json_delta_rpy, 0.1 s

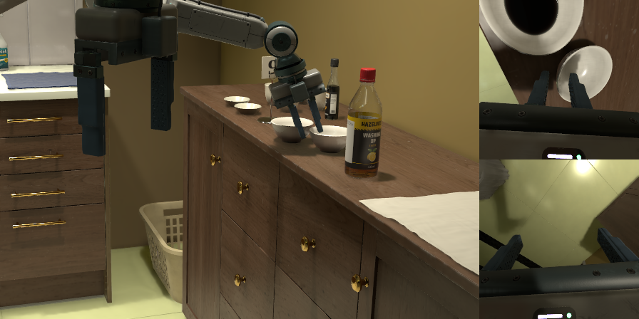R 724 -239 260, 0 0 -100, 0 100 0, 110. L 572 707 48, 30 18 -94, 81 47 35, 28. Camera 1150 -890 447, -41 87 -27, 90 43 3

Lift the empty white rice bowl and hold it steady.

{"left": {"grip": 0.00}}
